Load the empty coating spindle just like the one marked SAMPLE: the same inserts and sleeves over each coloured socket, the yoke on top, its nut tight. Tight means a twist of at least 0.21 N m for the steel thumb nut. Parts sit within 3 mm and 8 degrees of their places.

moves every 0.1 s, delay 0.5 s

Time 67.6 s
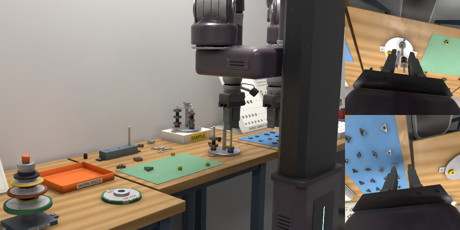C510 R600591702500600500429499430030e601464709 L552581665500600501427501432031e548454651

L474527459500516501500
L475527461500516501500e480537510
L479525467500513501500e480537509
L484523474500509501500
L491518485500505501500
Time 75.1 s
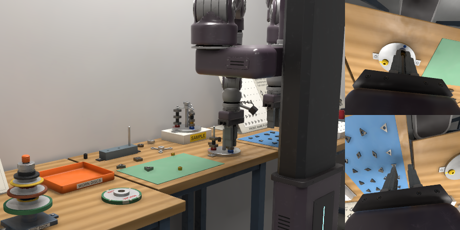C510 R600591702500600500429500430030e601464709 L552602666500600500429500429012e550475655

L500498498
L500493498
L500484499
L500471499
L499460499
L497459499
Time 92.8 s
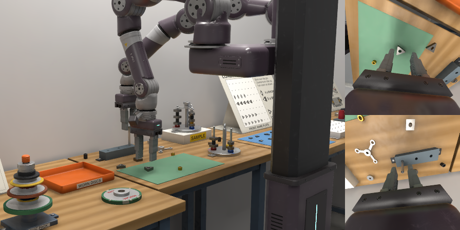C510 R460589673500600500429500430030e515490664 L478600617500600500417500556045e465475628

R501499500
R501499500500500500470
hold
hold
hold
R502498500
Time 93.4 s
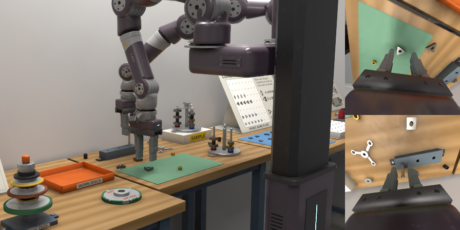C510 R460592673500600500429500430030e515493664 L479600617500600500417500556045e465475628

R502493500
R502486500
R503478500
R506474500
R519477503
R533482506
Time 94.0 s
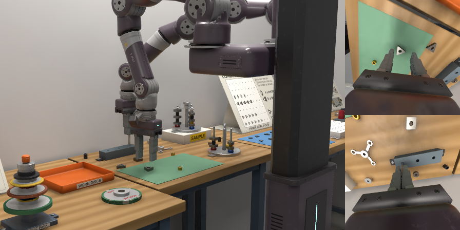C510 R460591673500600500429500430007e515492664 L478600617500600500417500556045e465475628

R545488509
R552492511
R555495511
R556497511
R556499510
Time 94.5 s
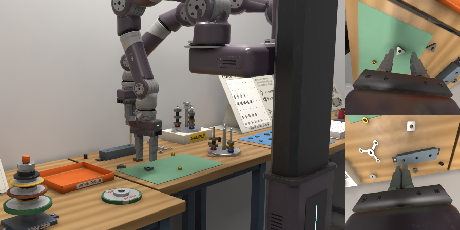C510 R464581674499600500429499430007e516474665 L478601617500600500417500556045e465475628

R556500510
R555500510
R555500510
R556501508
R556502507
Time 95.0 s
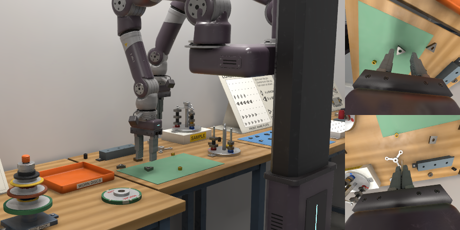C510 R491578679499600500429499430007e525459670 L479600617500600500417500556045e465475628

R557502507
R556502505
R555502502
R552502501
R544503499
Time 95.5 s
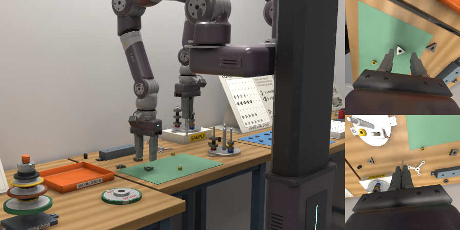C510 R520578683499600500429499430007e535453678 L479600617500600500417500556045e465475628

R534505497
R521507497
R509508498e496511509 Le501500500
R503505499
hold
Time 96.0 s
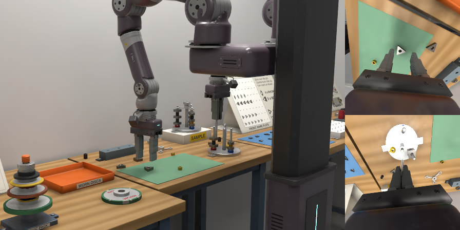C510 R547580685499600499429499430007e546453688 L479600617500600500417500556045e465475628

hold
hold
hold
hold
R500500499
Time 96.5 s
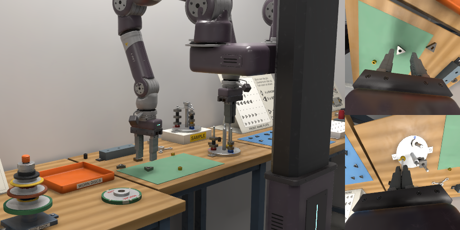C510 R554583684500600499429500430007e547457692 L479600617500600500417500556045e465475628

R499500499
hold
hold
hold
hold
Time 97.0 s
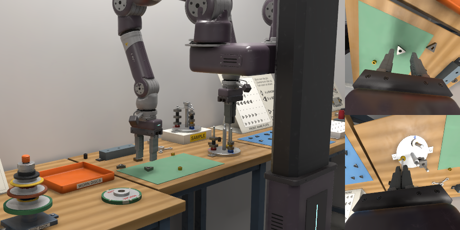C510 R554583684500600500429500430007e547457691 L479600617500600500417500556045e465475628

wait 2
R501503499 L502505499
R501506500 L503512500
R501507500 L503516500500499500500
R501507500 L503516500
R500508499 L502512500
R501507499 L501507500
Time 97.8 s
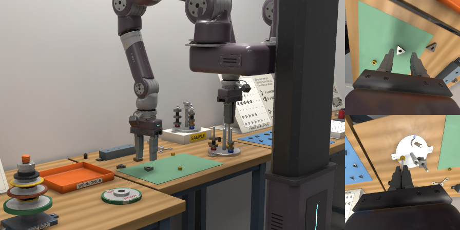C510 R554583684500600500429500430007e546457691 L479601617500600500417500556045e465476628

R501504499 L501503499
hold
hold
hold
hold
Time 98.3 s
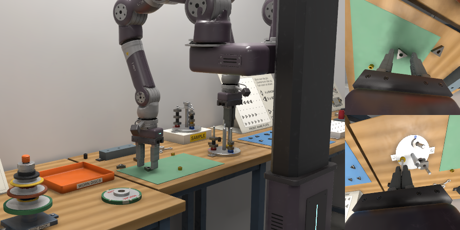C510 R554588684500600499429500430007e546462692 L480608617500600499417500555045e466484629

hold
hold
L501500499
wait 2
L500499499
R501500500 L500499499500500500460
R501504500 L501499499500500500460
R501508500 L501499500501500500470
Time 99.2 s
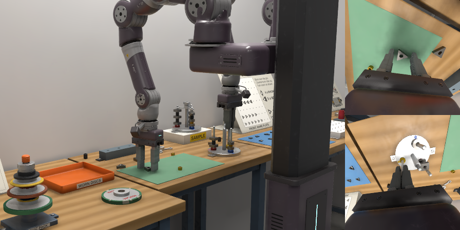C510 R554588684500600500429500430007e545462692 L480609617500600500417500556045e466484628

R501508499
R501506499
hold
R501501500
hold
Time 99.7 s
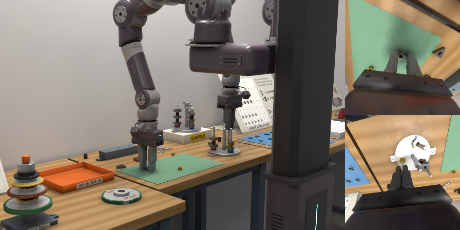C510 R554590684500600499429499430007e545464693 L480609617500600500417500556026e466484628

hold
hold
hold
R501499500
hold
hold
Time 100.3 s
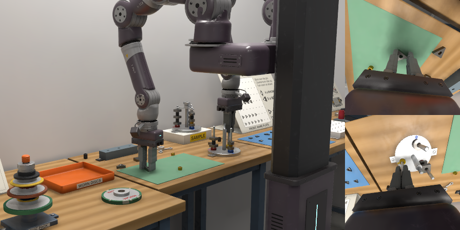C510 R554591684500600499429499430007e545466693 L480609617500600500417500556026e466484628

hold
R501500499500500500510 L502494500
L504488502500499500500
L512482510500498500500
R501498500 L522479519500498500500
R501494500 L530478528500497500500
R501488500 L535479533500496500500
R502479500 L538480534500496499500
R504473501501500500515 L538480534501496499500
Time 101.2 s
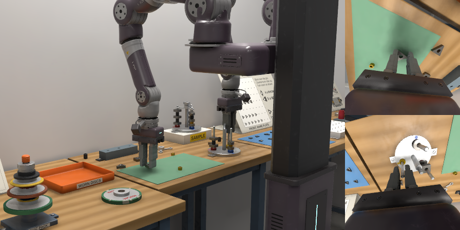C510 R554592684500600499429499430017e545466693 L482605619500600500416500554026e468480631

R513475506 L538480534501495499500
R524482511500500500500 L538481534501495498500
R537493518 L538482535501495498500
R545501522 L538482536501495499500
R548508523 L539482536500495499500
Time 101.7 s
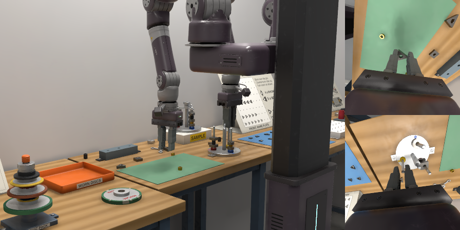C510 R555584685500600500429500430031e547457692 L499594635499600499412499548026e493468649

R548511523 L539482535500495499500
R546514522 L538483535500495499500
R544515520501500498500 L537484535500495499500
R537515517 L537485536500496499500
R530513514 L537486537501496500500
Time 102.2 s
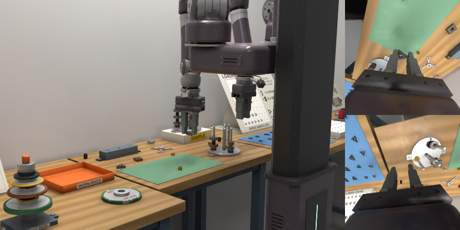C510 R573581694499600499429498430032e569455705 L518585653499600500408499540026e519457655

R520510509 L538488535501496500500
R512506505 L537491532500496499500
R506503502 L531495527500497499500
L523500521501498499500
L513505512501499499500
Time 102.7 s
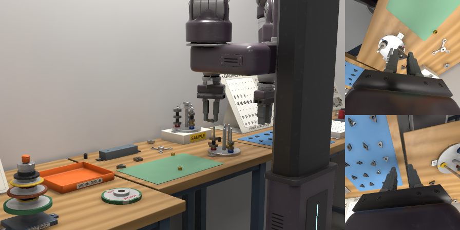C510 R594588704499600499429499430032e595462713 L538577672499600500405499532026e536452655

L505507505
L501505500
hold
hold
L500499499
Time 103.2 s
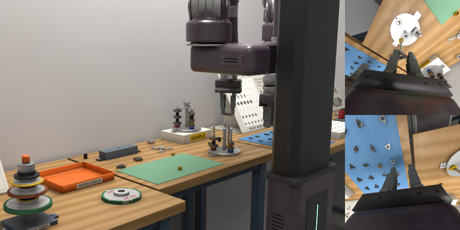C510 R597590706500600499429499430032e598464713 L552576685499600500404500527026e545456656

hold
hold
R499499498
L499499498
hold
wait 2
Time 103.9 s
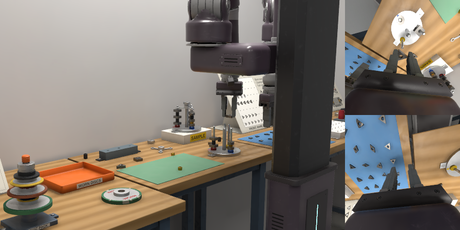C510 R597591706500600499429500430032e598464713 L553577686500600500404500527026e545457656

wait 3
L499501497500499500500
L498505495
L498510494
L499512495
L499510496
L499507497
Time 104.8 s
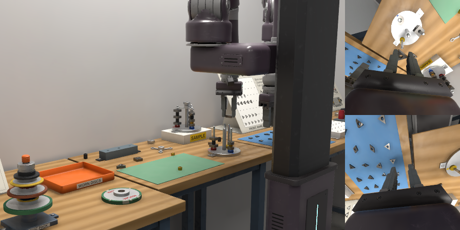C510 R597590706500600499429500430032e598464713 L552578686500600500404500526026e545457656

L499506497
L500506498
L500504499
hold
hold
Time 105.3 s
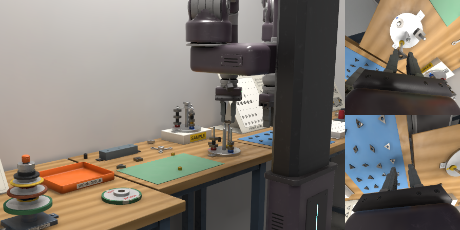C510 R597590706500600499429500430032e598464713 L552583684500600500403500526026e545461657

hold
L500506498
L500514498
L500524499
L500530499
L500531499
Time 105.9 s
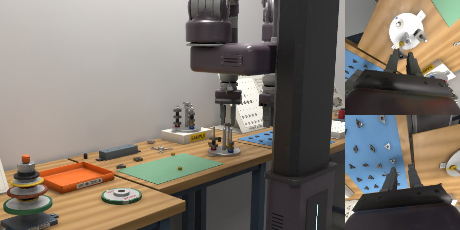C510 R597590706500600499429500430032e598464713 L551585684500600500403500526026e545463658

L500527499
L500518499
L500509498
L500503498
hold
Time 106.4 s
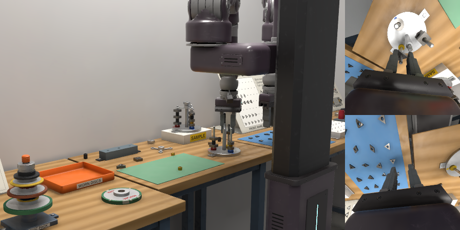C510 R597590706500600500429500430032e598464713 L552597684500600499403500526026e545476659

hold
L500500499500500500510
hold
hold
hold
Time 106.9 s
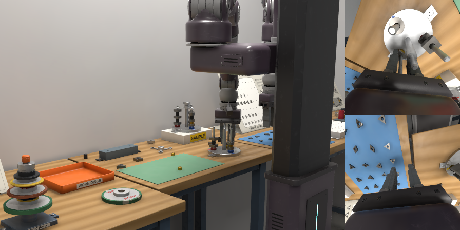C510 R597590706500600500429500430032e598464713 L552604684500600500403500526026e545481659

L500495499
L500488499
L500477499
L500465498
L499458498500499500500
L499457498
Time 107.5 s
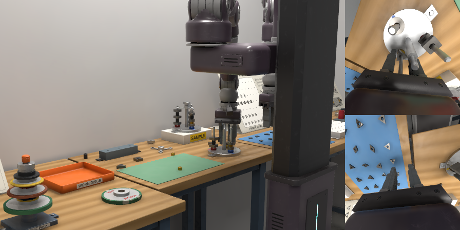C510 R597591706500600499429500430032e598464713 L552604684500600500403500526036e545481659

L495463492500497500495
L488471481500495500500
L479481469499492500500
L472491460499489500500
L469499456499488501500
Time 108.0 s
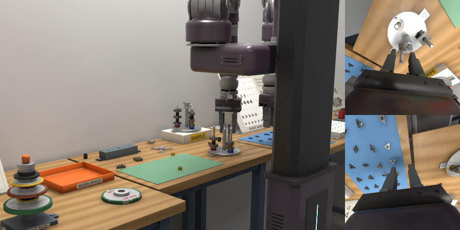C510 R597591706500600499429500430032e598464713 L551588684500600500403500525036e545464657

L469505454499487501500
L469508454500486500500
L469510454500486500500
L468512455500487501500
L469514455499487501500
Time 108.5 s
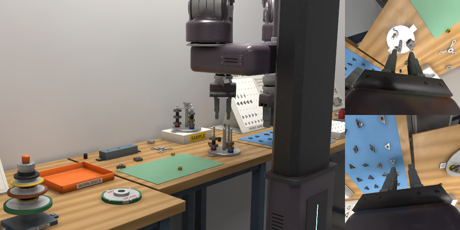C510 R597590706500600499429499430032e598464713 L542577670500600500401500512031e538452654

L469516455499486501500
L469517455500486501500
L470518456500487501500
L470520457500489501500
L473521462500490501500
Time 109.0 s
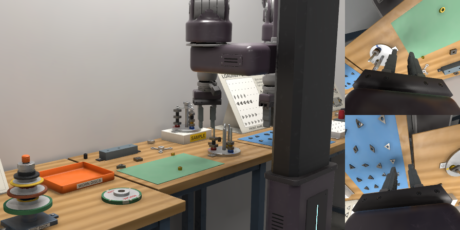C510 R597590706500600499429499430032e598464713 L526583647500600500401500488031e524457654

L479521468500492501500
L486519478500494502500
L493515489
L498510496499499501500
hold
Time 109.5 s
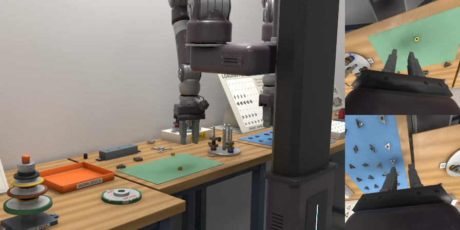C510 R597590706500600499429499430032e598464713 L511592625501600500406501465031e498473649

R500499499
hold
hold
hold
hold
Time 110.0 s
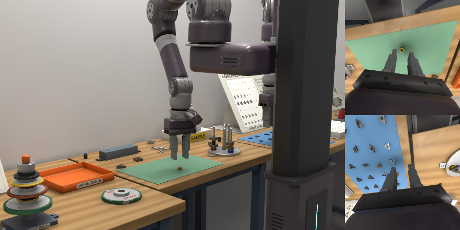C510 R597590706500600500429500430032e598464713 L506600617500600500409500458031e491481645

hold
L500506499
L500512499
L501516499
L501516499
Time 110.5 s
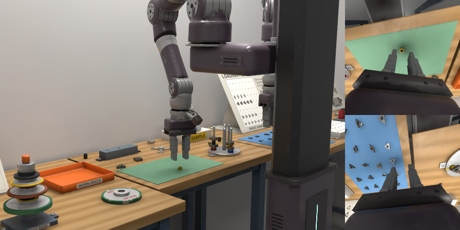C510 R597590706500600499429500430032e598464713 L506600618500600499409500458031e491481646

L501512499
L500508499
L500504499
hold
hold
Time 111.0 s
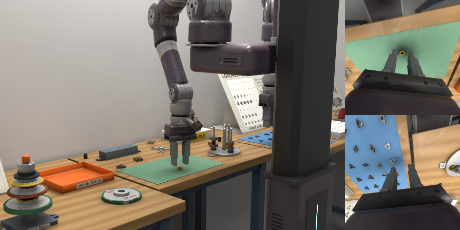C510 R597590706500600500429500430032e598464713 L506607618500600499409500458031e492487646

L500499499501500500469
hold
hold
hold
hold
L501494499
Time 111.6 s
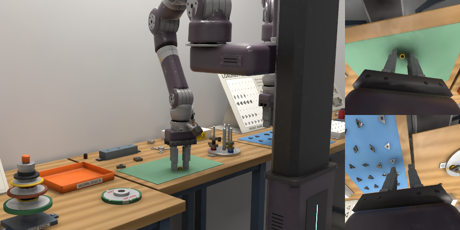C510 R597590706500600499429500430032e598464713 L506609618500600499409500458031e492489645

L503487502
L510480513
L518476525
L525475533
L529475538
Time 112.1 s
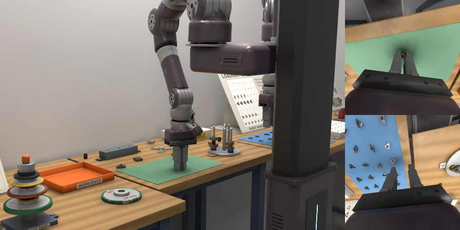C510 R597590706500600499429500430032e598464713 L506609618500600500409500458012e492488645

L530475540
L529476541
L529477541500500498500
L530478541
L530478542
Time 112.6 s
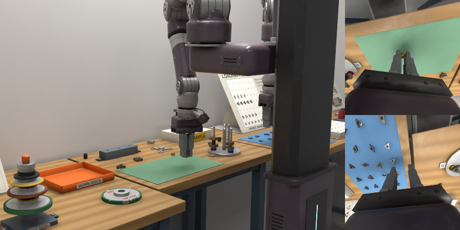C510 R597590706500600499429500430032e598464713 L514598629499600500409499458012e513473654

L531478543
L531480542
L530481543
L529483543
L529486540
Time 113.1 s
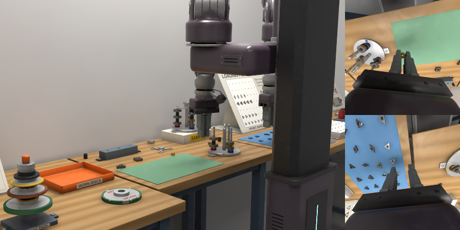C510 R597590706500600500429500430032e597464713 L529586651499600500409499458012e532457654

L526492534
L520499527
L512505516501500499500
L505507506
L501505500
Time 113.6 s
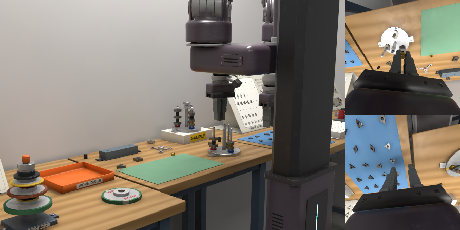C510 R597590706500600500429500430032e597464713 L545576674499600499409499458012e542452653

hold
hold
L500499499
hold
hold
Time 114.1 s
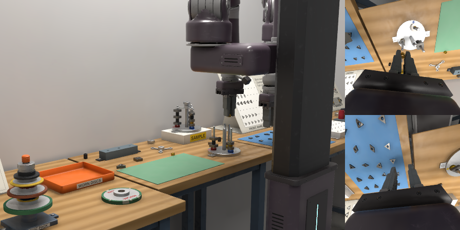C510 R597590706500600500429500430032e597464713 L553577684500600500409499458012e545457655

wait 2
L500502498
L500505499
L500510499
L500512499
L499511498
L500507499
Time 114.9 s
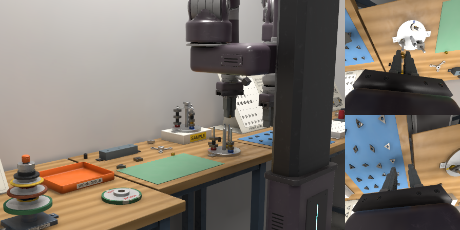C510 R597590706500600500429500430032e597464713 L552578684500600500409500458012e545457655

L500507498
L500507498
L500504499
L500501499
hold
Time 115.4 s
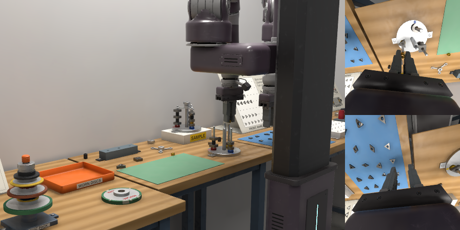C510 R597590706500600500429500430032e597464713 L552583684500600500409500458012e545462656

hold
L500505498
L500512498
L500521499
L499526499
